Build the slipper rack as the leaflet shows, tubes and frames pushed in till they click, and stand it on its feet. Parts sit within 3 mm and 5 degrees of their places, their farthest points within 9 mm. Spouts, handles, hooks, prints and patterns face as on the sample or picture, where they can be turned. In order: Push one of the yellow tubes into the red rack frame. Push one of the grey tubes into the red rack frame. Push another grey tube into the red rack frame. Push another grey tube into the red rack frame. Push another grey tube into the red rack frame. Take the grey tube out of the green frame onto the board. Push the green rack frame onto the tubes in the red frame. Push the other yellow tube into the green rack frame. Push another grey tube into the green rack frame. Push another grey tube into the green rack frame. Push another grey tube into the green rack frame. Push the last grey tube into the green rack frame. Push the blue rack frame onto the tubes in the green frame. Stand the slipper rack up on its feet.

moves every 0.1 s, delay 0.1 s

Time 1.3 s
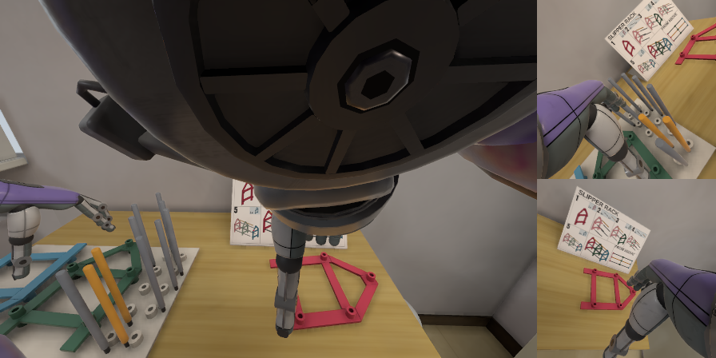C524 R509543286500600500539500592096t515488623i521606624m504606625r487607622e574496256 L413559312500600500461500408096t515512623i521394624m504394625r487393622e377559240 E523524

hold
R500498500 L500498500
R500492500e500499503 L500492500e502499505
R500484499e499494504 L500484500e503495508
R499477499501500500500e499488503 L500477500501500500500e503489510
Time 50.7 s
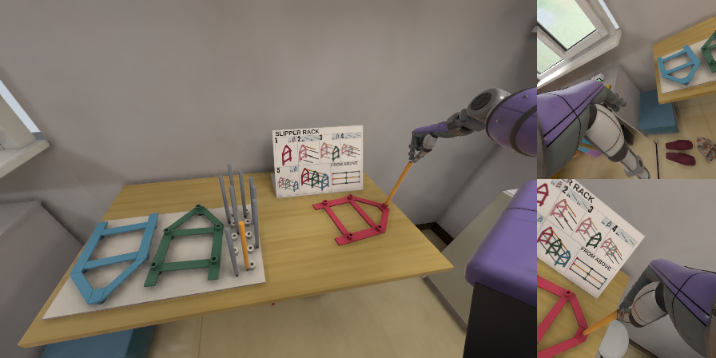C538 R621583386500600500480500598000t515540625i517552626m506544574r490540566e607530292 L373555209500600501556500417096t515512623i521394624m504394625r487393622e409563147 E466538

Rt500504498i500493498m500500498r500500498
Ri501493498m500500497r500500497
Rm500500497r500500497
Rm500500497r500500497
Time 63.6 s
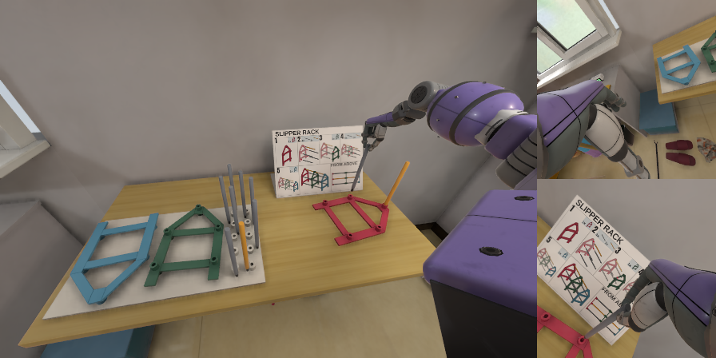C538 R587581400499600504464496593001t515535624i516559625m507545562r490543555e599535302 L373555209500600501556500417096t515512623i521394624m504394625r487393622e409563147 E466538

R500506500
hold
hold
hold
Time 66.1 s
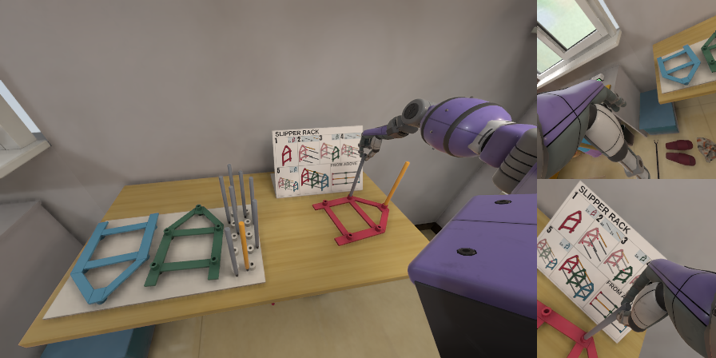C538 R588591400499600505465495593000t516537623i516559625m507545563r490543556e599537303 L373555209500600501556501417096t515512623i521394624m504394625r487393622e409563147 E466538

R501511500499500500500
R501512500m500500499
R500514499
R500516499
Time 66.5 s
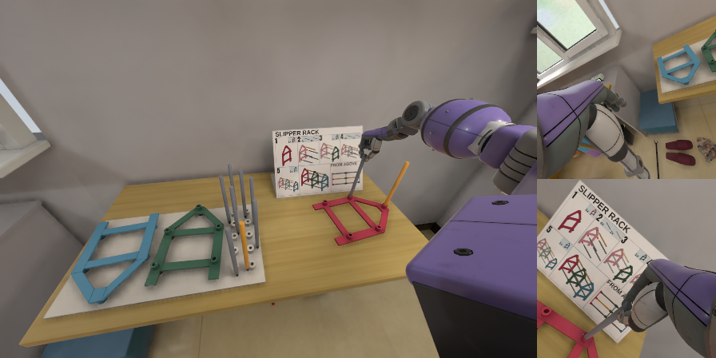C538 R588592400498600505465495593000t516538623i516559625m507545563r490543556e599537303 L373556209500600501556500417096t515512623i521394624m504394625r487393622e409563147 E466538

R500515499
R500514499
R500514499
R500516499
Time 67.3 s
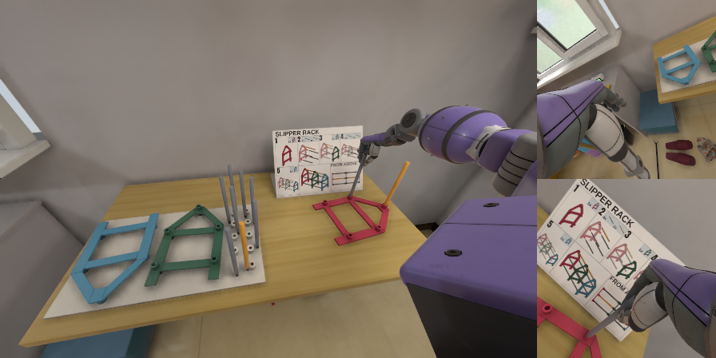C538 R588596400498600505465494594000t516538623i516559625m507545562r490543556e599538303 L373555209500600501556501417096t515512623i521394624m504394625r487393622e409563147 E466538

R500516498
hold
R500515498
hold
R500513498t501517493i503481492
R500507499t500505498i501494498m500500501
R500500500t500499500i500501500
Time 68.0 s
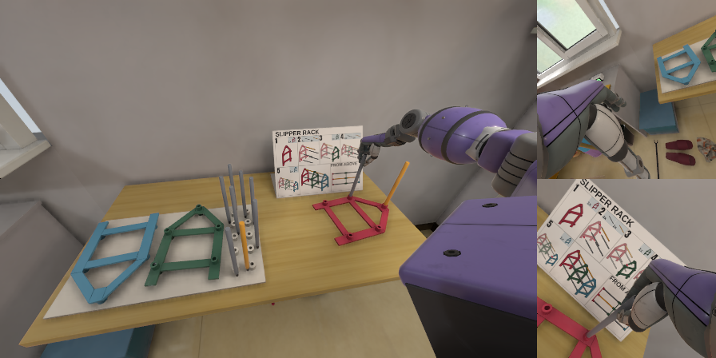C538 R588597400498600505465494594000t516538623i516560625m507546561r490543556e599538303 L373556209500600501556500417096t515512623i521394624m504394625r487393622e409563147 E466538

R500494500t500498500i500501500
R499486500t500498500i500501500
R497475499t500498500i500501500
R491470497t500496500i500503500
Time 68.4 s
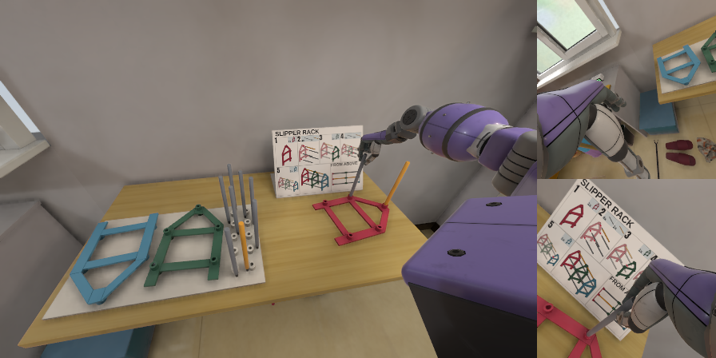C538 R588593399498600504465496593004t516535623i515562625m507546562r490543556e599536302 L373555209500600501556501417096t515512623i521394624m504394625r487393622e409563147 E466538

R477470492500497500500
R462475487500493500500t500497501m500500502r500499503
R452483484500490500500t500497501m500498507r500498506
R450491483499488500500m499498508r500498507
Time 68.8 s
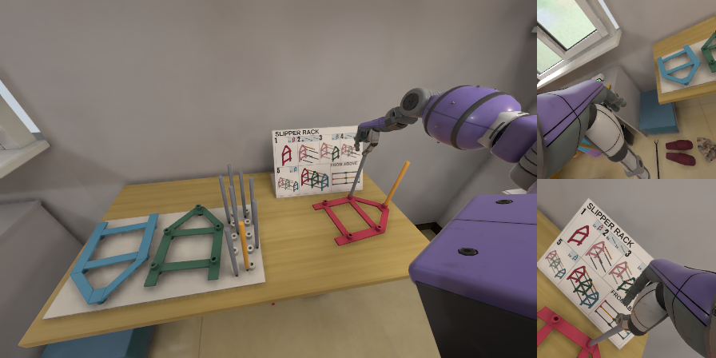C538 R576581395499600504459496591009t516531624i515565625m507545563r490542558e602532299 L373555209500600501556500417096t515512623i521394624m504394625r487393622e409563147 E466538

R449495483499487500500t499498501m499499508r500499505
R447496483499485500500r500500504
R448497483500484500500m500500503
R449496483500483500500m500500502r500500502
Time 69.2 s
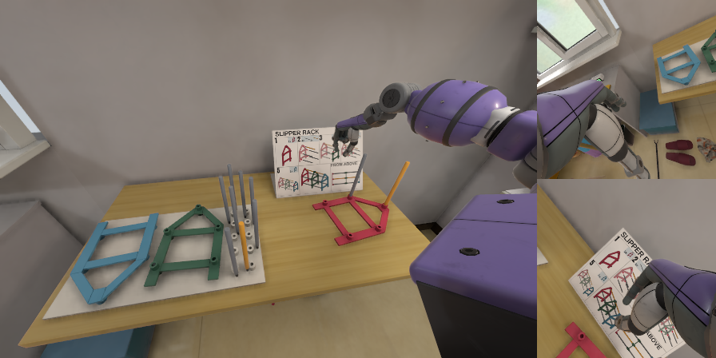C538 R558579389499600503444497583011t515529625i516566626m506544572r490541564e601533300 L373555209500600501556500417096t515512623i521394624m504394625r487393622e409563147 E466538

R449496482499482500500m500500502
R448496483499482500500
R448496483499483500500e484509515
R449497483499483500500
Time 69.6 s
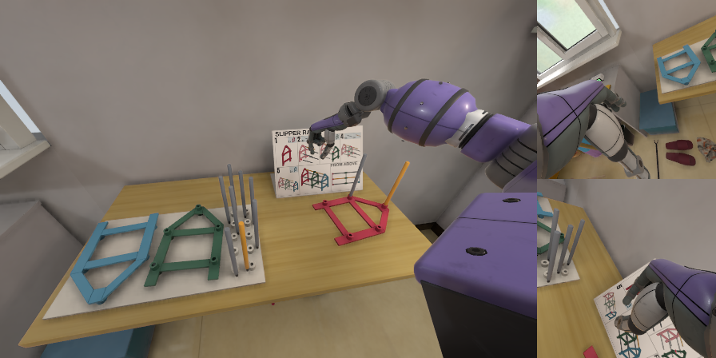C538 R536577382498600502425497566011t515529625i516565626m506543574r490541566e597537305 L373555209500600501556500417096t515512623i521394624m504394625r487393622e409563147 E466538

R448496483500484500500
R448497482500485500500
R447496482500486500500
R447496482499487500500
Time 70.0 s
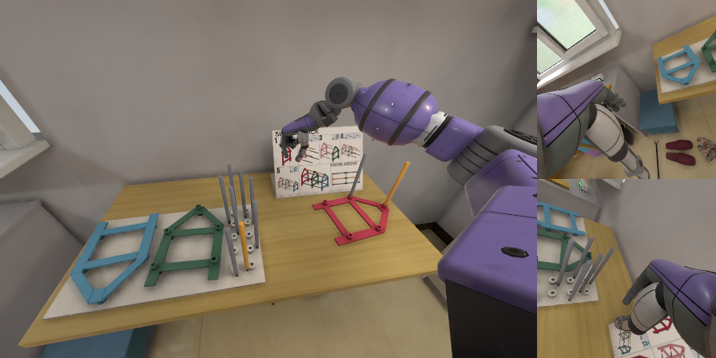C538 R512576373498600502411498545011t515529625i516565626m506543574r490541566e585543314 L373555209500600501556500417096t515512623i521394624m504394625r487393622e409563147 E466538

R449499483499489500500
R452504484500492501500
R462513487500496501500
R472519491e486507505
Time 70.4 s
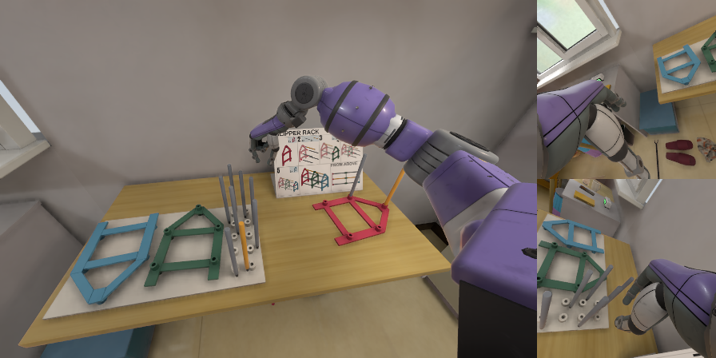C538 R491576366498600501405498532011t515529625i516565626m506543574r490541566e573547320 L373555209500600501556500417096t515512623i521394624m504394625r487393622e409563147 E466538

R486520495500500500500
R495515498
R500509499
hold
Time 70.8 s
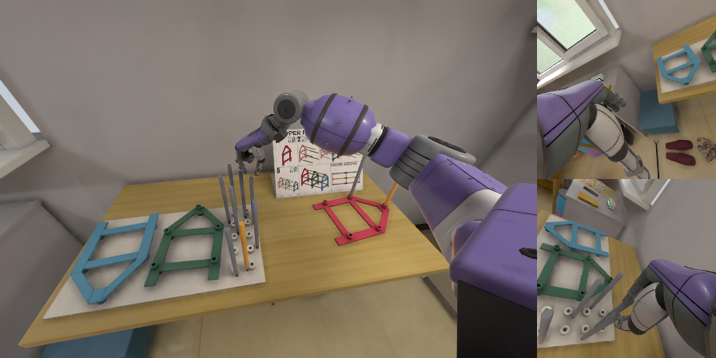C538 R486583364498600501405498532011t515529625i516565626m506543574r490541566e572549320 L373555209500600501556500417096t515512623i521394624m504394625r487393622e409563147 E466538

hold
R500501501
R501504501500500501500
R501507501
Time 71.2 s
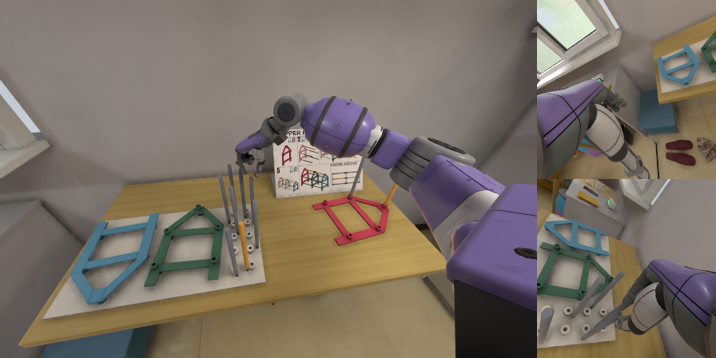C538 R486584364498600501405498532011t515529625i516565626m506543574r490541566e572549320 L373555209500600501556500417096t515512623i521394624m504394625r487393622e409563147 E466538

R501512501500500501500
R501516501
R501515500
R500510500
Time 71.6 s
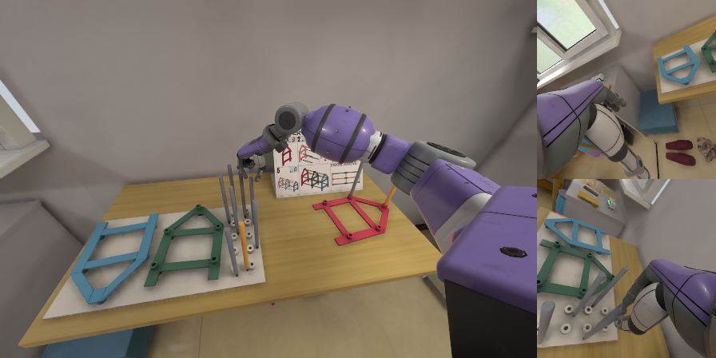C538 R486589365496600501405496531011t515529625i516565626m506543574r490541566e573551319 L373555209500600501556500417096t515512623i521394624m504394625r487393622e409563147 E466538

R500506500
hold
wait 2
Rt500506500i500495500
hold
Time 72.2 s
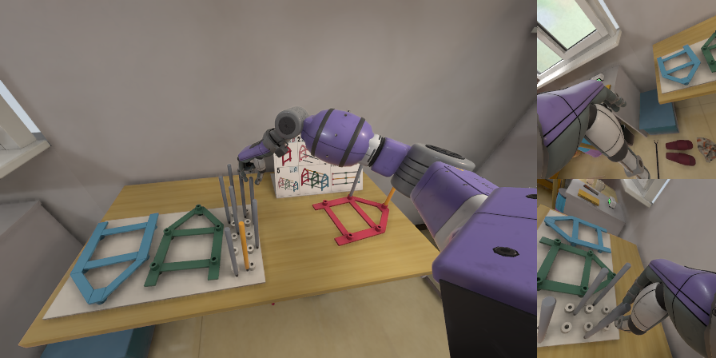C538 R486591365497600501405496532010t515529625i516565626m506543574r490541566e573552319 L373555209500600501556500417096t515512623i521394624m504394625r487393622e409563147 E466538

Rt500506500i500494500
Rt500506500i500494500
Rt500506500i500496500
Rt501505498i501496498
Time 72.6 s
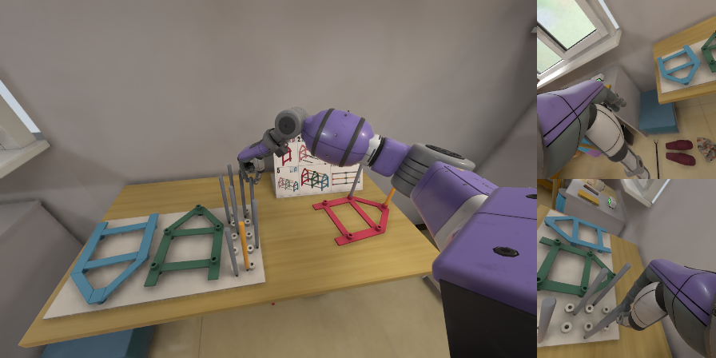C538 R486591365497600501405496532002t515534625i515560626m506544574r490541566e573552319 L373555209500600501556500417096t515512623i521394624m504394625r487393622e409563147 E466538

Rt501508496i502491496m500500498r500500498
Rt501512495i502487495m500500497r500500497
R500496500i502489496m500500497
R500490500m500500497r500500497
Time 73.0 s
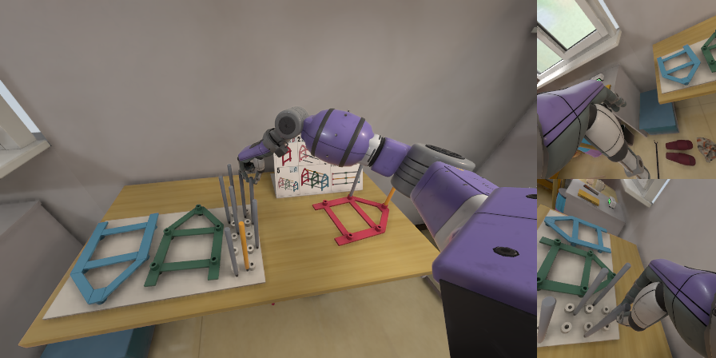C538 R486591365497600501405497532001t515536624i516559625m506544572r490541564e573551319 L373555209500600501556500417096t515512623i521394624m504394625r487393622e409563147 E466538

R504482500m500500497r500500497
R510475499m500500497
R524475498500502500500m500500497r500500497
R541482497500505500500
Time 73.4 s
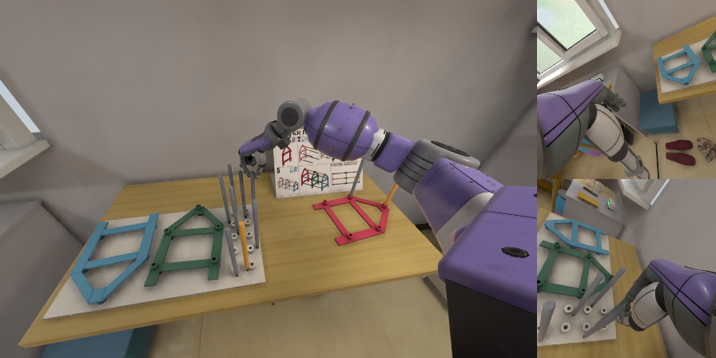C538 R488584365497600501405496532001t515536624i517559625m506544569r490541561e574549319 L373555209500600501556500417096t515512623i521394624m504394625r487393622e409563147 E466538

R554492496500508500500i501490497m500500497r500501497
R557498495500510500500
R556500496500512500500t502512497m500500497r500501498
R557500497500514500500
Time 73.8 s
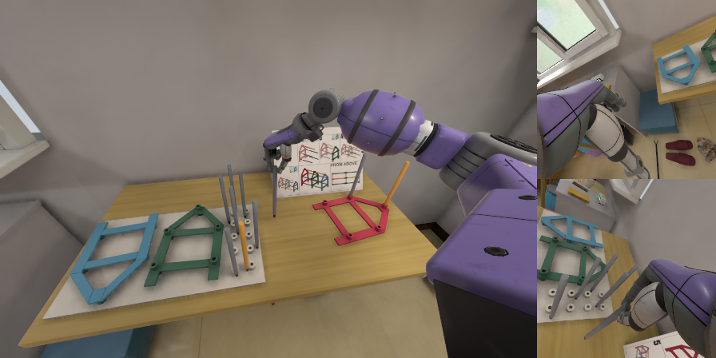C538 R510580363497600502410496543001t515536624i516559625m506544566r490542557e595539307 L373555209500600501556500417096t515512623i521394624m504394625r487393622e409563147 E466538

R557500498500514500500
R557500499499515500500t502511496m500501498r500501499
R557499500499515500500e522469466
R556499501500515500500e517473468
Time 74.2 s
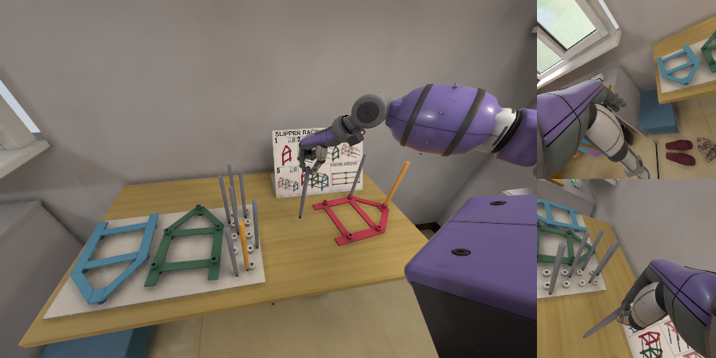C538 R534579362497600502421496561001t515536624i516559625m506545563r490542556e607525292 L373555209500600501556501417096t515512623i521394624m504394625r487393622e409563147 E466538

R556498501500516500500e515476467
R556498500500515499500e511479470
R557498499500515499500e509482471
R558497497500514499500
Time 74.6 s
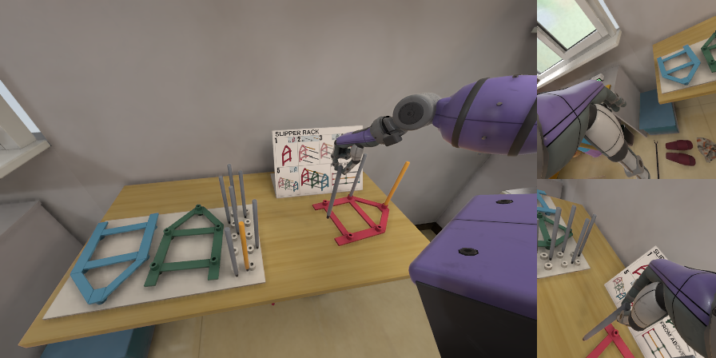C538 R555579363497600503435496575001t515536624i516559625m506545562r490543556e611518282 L373555209500600501556500417096t515512623i521394624m504394625r487393622e409563147 E466538

R557496496500512500500
R556496495500511500500
R555497494500509500500
R552498493500505499500
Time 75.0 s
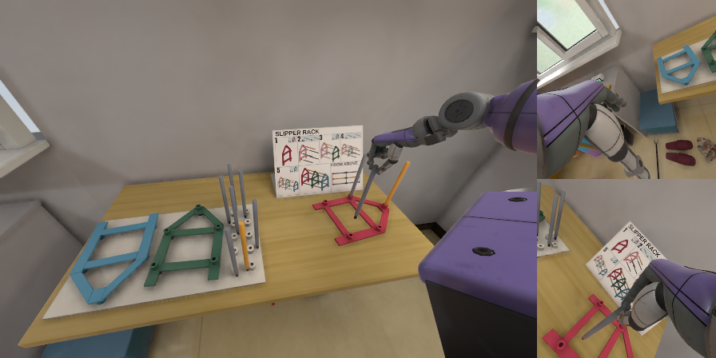C538 R582577361498600504451496587001t515536624i516559625m506545562r490543556e615513268 L373555209500600501556501417096t515512623i521394624m504394625r487393622e409563147 E466538

R544502494
R533506496
R519509498
R508511499
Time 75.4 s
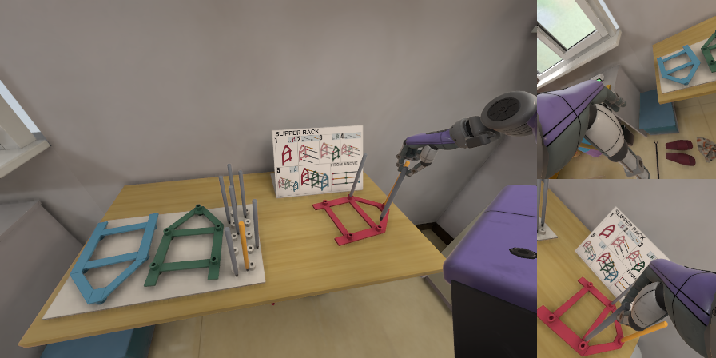C538 R599578358499600504454496589001t515536624i516559625m506545562r490543556e617516264 L373555209500600501556501417096t515512623i521394624m504394625r487393622e409563147 E466538

R501512500
R500511500500501500500
R500508500
hold
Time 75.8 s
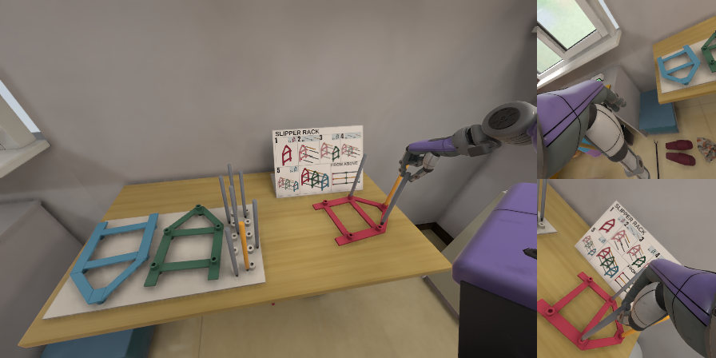C538 R600583358499600504454496589001t515536624i516559625m506545562r490543556e617517265 L373555209500600501556500417096t515512623i521394624m504394625r487393622e409563147 E466538

hold
hold
R500501501
R500502502
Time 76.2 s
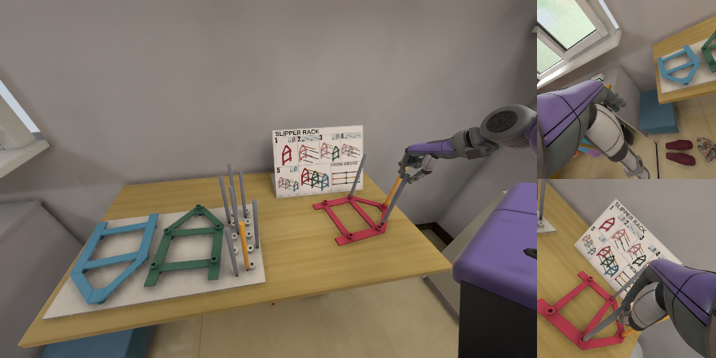C538 R600583358499600504454496589001t515536624i516559625m506545562r490543556e617517265 L373555209500600501556500417096t515512623i521394624m504394625r487393622e409563147 E466538

R500503502
R500504502
R500504501
R500504501
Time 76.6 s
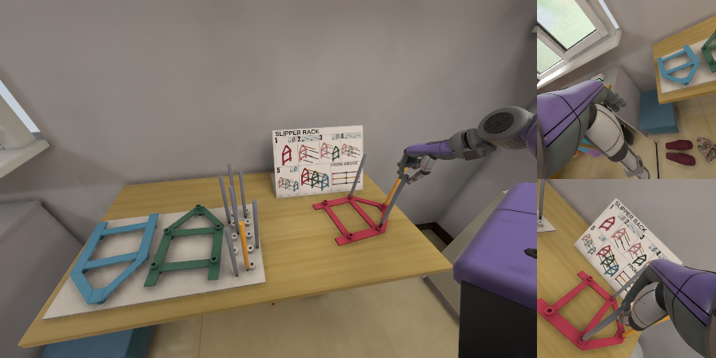C538 R600585359499600504454496589001t515536624i516559625m506545562r490543556e617518266 L373555209500600501556500417096t515512623i521394624m504394625r487393622e409563147 E466538

R500504501
R500505500
R500505500
R500506500
